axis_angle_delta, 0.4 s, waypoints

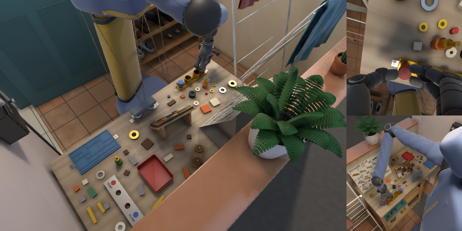R 546 -118 53, -1 0 -100, -27 -96 1, 22, tips 0 -23 158, 15 20 160, -15 22 161. Base. Camera 721 -1112 1009, -19 51 -84, 93 36 1

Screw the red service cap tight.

position: -0.2 0.0 -0.1; rotation: -0.01 0.00 -1.00 46.2; gripper: 0.7; thumb: 0.0 0.7 -0.4; index: 0.0 -0.5 -0.2; middle: 0.0 -1.0 -0.4
